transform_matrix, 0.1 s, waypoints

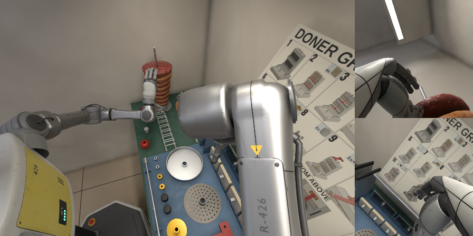R 620 -170 511, 0 0 -100, 100 0 0, 104, tips 9 -10 133, 25 112 135, 7 113 135, -11 113 131. L 641 452 361, 54 83 11, 1 12 -99, 34, tips 14 -23 134, 25 -74 136, 7 -74 136, -11 -74 131. Base. Camera 400 -318 899, 28 60 -75, 88 -46 -4
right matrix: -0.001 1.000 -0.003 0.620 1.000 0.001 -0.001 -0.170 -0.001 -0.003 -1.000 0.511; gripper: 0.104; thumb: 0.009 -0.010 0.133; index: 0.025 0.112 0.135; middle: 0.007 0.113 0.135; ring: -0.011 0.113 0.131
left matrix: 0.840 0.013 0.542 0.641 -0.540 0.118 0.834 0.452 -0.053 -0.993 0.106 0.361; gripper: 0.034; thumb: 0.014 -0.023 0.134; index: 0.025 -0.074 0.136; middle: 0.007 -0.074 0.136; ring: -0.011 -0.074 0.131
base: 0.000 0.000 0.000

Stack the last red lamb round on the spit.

right matrix: -0.001 1.000 -0.001 0.620 1.000 0.001 0.000 -0.170 0.000 -0.001 -1.000 0.511; ring: -0.011 0.114 0.131
left matrix: 0.840 0.005 0.543 0.627 -0.543 0.047 0.839 0.417 -0.021 -0.999 0.042 0.356; gripper: 0.031; thumb: 0.015 -0.027 0.134; index: 0.025 -0.076 0.136; middle: 0.007 -0.076 0.136; ring: -0.011 -0.076 0.131
